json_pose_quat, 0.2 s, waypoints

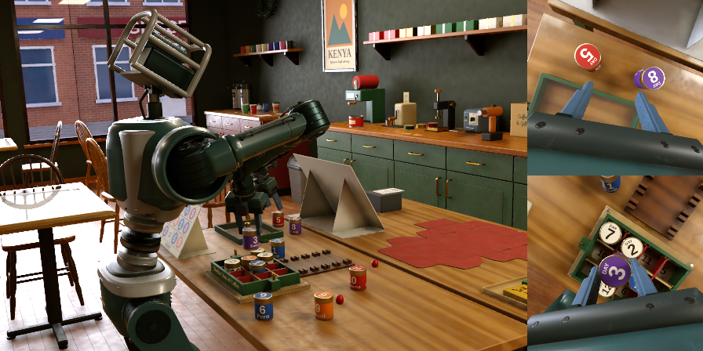R 309 64 148, 20 23 -95, 72 -70 -2, 45. L 596 479 106, 41 6 -91, 14 -99 0, 66. Base. Camera -385 -1510 621, 42 89 -18, 90 -44 -4
{"right": {"position": [0.309, 0.064, 0.148], "rotation": [0.068, -0.910, -0.384, -0.140], "gripper": 0.045}, "left": {"position": [0.596, 0.479, 0.106], "rotation": [0.014, -0.975, -0.070, -0.212], "gripper": 0.066}, "base": [0.000, 0.000, 0.000]}

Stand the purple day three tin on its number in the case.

{"right": {"position": [0.266, 0.091, 0.148], "rotation": [0.070, -0.910, -0.384, -0.140], "gripper": 0.042}, "left": {"position": [0.624, 0.522, 0.105], "rotation": [0.030, -0.968, -0.120, -0.220]}}
